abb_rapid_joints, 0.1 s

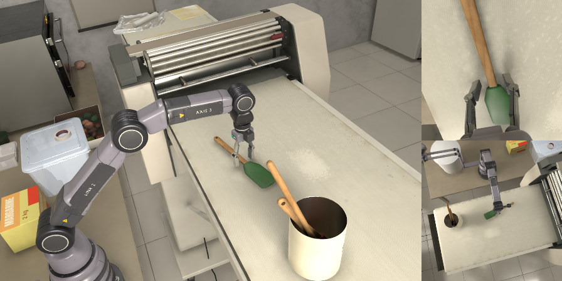R joints 4 42 52 2 87 -107, 541 -34 23, -1 4 -100, 98 22 0, 40. Camera 253 -750 678, 21 77 -60, 93 -35 -12
MoveAbsJ [4.3,41.7,52.0,2.0,86.9,-107.0], vmax, fine, tool0;
g_MoveTo 39.6;

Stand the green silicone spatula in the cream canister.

MoveAbsJ [4.2,41.6,53.3,2.0,85.6,-107.0], vmax, fine, tool0;
